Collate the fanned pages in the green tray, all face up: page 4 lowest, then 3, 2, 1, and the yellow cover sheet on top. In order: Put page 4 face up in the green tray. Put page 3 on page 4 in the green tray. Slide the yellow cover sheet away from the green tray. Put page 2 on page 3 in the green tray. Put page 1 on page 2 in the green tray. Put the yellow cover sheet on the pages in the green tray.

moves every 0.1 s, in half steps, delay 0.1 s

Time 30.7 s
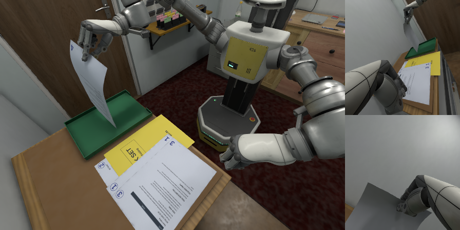C550 R429561367446568451450427454000t517542635i519557636m507548568r489547560e491545488 L535601296476597502597524492000t523452587i519448634m506453580r489457572e630601338

R501502504t502515495
R507510508t502515495
R514520514497500503500t502515495
R527530526495500504500t502515495
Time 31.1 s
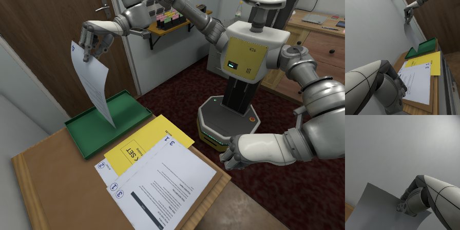C550 R429562367445568451450426455000t517542635i519557636m507548568r489547560e491545489 L535601295476597502597524492000t523452587i519448634m506453580r489457572e630601338

R543540539497500503500t502515495
R555542554497500503500t502515495
R565544563t502515495
R569544564t502515495
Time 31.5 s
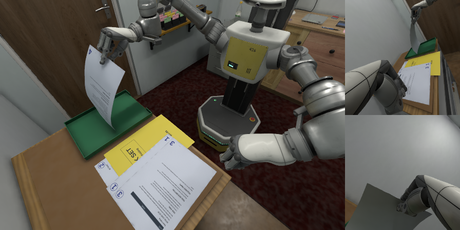C550 R439570376443564448453423457000t517542635i519557636m507548568r489547560e489544499 L535601296476597502597524492000t523452587i519448634m506453580r489457572e630601338

R569546564t502515495e499496548
R567554562t502515495e500498540
R563560559t502515495
R557568553t502515495
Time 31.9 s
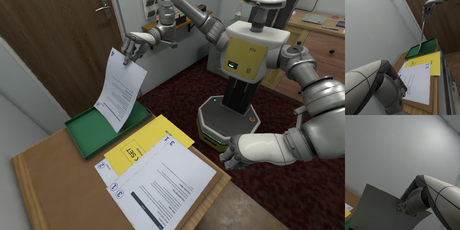C550 R455582391443564448453423457000t517542635i519557636m507548568r489547560e487545513 L535601296476597502597524492000t523452587i519448634m506453580r489457572e630601338

R550576547504502499500t502515495
R538582537505502496500t502515495
R524586523506500493500t502515495
R503586503510500492500t502515495e487516471
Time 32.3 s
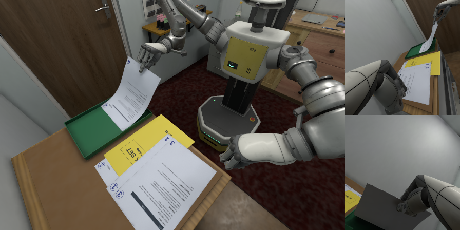C550 R463596399444565449451424456000t517542635i519557636m507548568r489547560e485548515 L535601296476597502597524492000t523452587i519448634m506453580r489457572e630601338

R483580483511500489500t502515495e489514459
R464568469512500487500t502515495e489516455
R452556458512500487500t502515495e490518452
R451542455510500488500t502514495e494514451
